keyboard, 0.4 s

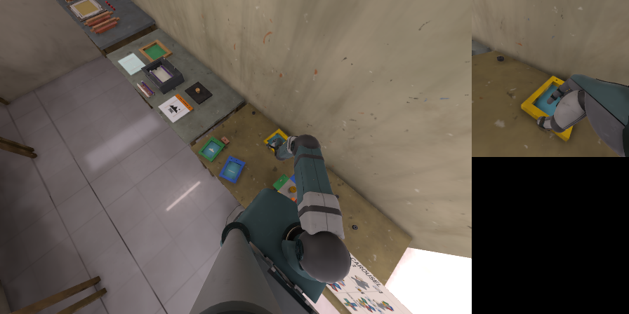R 262 1048 511, -36 88 30, 65 0 76, 20, tips 15 22 124, 15 71 126, 7 44 74. Base. Camera 1901, 0 93 36, 100 0 0

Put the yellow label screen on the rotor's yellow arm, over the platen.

> d3 f22 s1 x6 thumb 0 5 0 index 0 -5 -1
